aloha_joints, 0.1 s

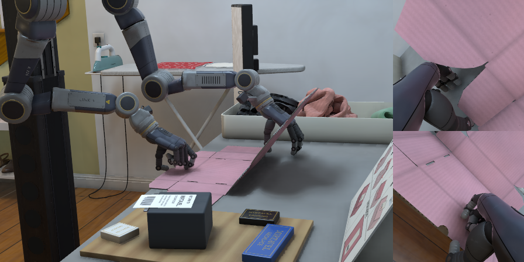R joints 18 -25 -49 97 -39 -43 32, 332 4 758, 8 2 -100, 98 17 9, 27, tips 16 18 107, 16 76 108, 6 43 74, -10 40 66, -21 39 60. L joints 16 24 -17 67 13 -54 -12, 590 214 782, 0 1 -100, -99 15 0, 62, tips 15 -8 124, 21 -85 125, 4 -86 125, -13 -87 121, -26 -84 111. Torso joints 631. Base. Camera 954 -1437 1225, -35 91 -22, 94 35 -4
[0.281, 0.417, -0.296, 1.175, 0.233, -0.937, -0.201, 0.65, 0.015, -0.008, 0.124, 0.021, -0.085, 0.125, 0.004, -0.086, 0.125, -0.013, -0.087, 0.121, -0.026, -0.084, 0.111, 0.314, -0.433, -0.847, 1.698, -0.686, -0.742, 0.555, 0.28, 0.016, 0.018, 0.107, 0.016, 0.076, 0.108, 0.006, 0.043, 0.074, -0.010, 0.040, 0.066, -0.021, 0.039, 0.060, 0.631, 0.000, 0.000, 0.000]

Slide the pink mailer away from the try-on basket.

[0.278, 0.418, -0.296, 1.171, 0.231, -0.933, -0.197, 0.65, 0.016, -0.008, 0.124, 0.021, -0.086, 0.125, 0.004, -0.085, 0.125, -0.013, -0.087, 0.121, -0.027, -0.088, 0.109, 0.314, -0.433, -0.847, 1.698, -0.686, -0.742, 0.556, 0.28, 0.017, 0.017, 0.106, 0.017, 0.076, 0.107, 0.006, 0.043, 0.075, -0.010, 0.040, 0.066, -0.021, 0.039, 0.059, 0.631, 0.000, 0.000, 0.000]
